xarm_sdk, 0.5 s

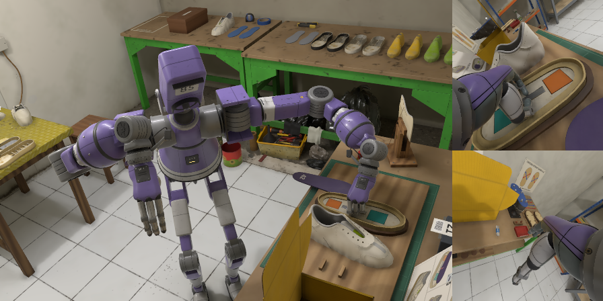R 568 -127 338, 0 0 -100, 100 0 0, 96, tips 15 -12 123, 21 106 124, 4 106 125, -13 107 122. L 427 496 22, 0 0 -100, -68 73 0, 2, tips 18 -34 107, 19 -58 108, 7 -45 65, -10 -43 57. Base. Camera 1362 -45 1032, -82 11 -57, 21 97 -11
right.set_servo_cartesian([567.5, -127.3, 338.3, 179.9, 0.0, 90.0])
right.set_gripper_position(850)
right.move_thumb(14.9, -12.0, 123.1)
right.move_index(21.1, 105.6, 124.2)
right.move_middle(3.9, 106.3, 125.3)
right.move_ring(-12.5, 106.7, 121.6)
left.set_servo_cartesian([427.1, 495.7, 22.0, -180.0, 0.3, -137.0])
left.set_gripper_position(22)
left.move_thumb(17.5, -33.8, 106.6)
left.move_index(18.5, -57.7, 107.7)
left.move_middle(6.7, -44.8, 64.8)
left.move_ring(-10.0, -42.7, 57.0)
base.move(0.0, 0.0, 0.0)

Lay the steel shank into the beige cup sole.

left.set_servo_cartesian([427.0, 496.7, 23.0, -180.0, 0.3, -137.0])
left.set_gripper_position(56)
left.move_thumb(17.6, -30.6, 106.4)
left.move_index(18.7, -59.7, 107.7)
left.move_middle(6.7, -44.8, 65.6)
left.move_ring(-10.0, -41.7, 56.9)
